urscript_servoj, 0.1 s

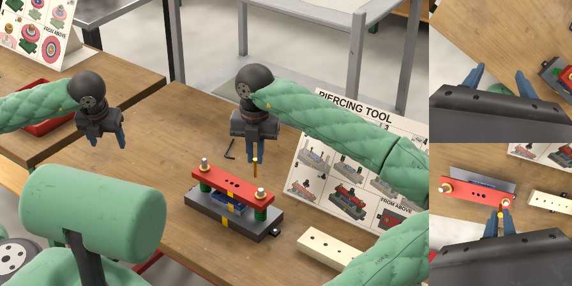R joints 100 26 -80 108 -77 101 65, 660 39 214, 0 0 -100, 33 -95 0, 12. L joints 95 81 -75 133 -92 99 71, 570 430 182, 28 10 -96, 36 -93 0, 68. Torso joints 543. Camera -406 -551 1149, 67 45 -59, 52 -85 -4
servoj([1.7433, 0.4537, -1.3938, 1.8866, -1.3483, 1.7585, 1.1347]) # right
rq_move(227) # right
servoj([1.6668, 1.4164, -1.3083, 2.3160, -1.6094, 1.7249, 1.2392]) # left
rq_move(98) # left
set_torso([0.543])

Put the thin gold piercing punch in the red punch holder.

servoj([1.7488, 0.3620, -1.4100, 1.8268, -1.3632, 1.7365, 1.1322]) # right
rq_move(254) # right
servoj([1.6679, 1.4155, -1.3075, 2.3160, -1.6082, 1.7261, 1.2400]) # left
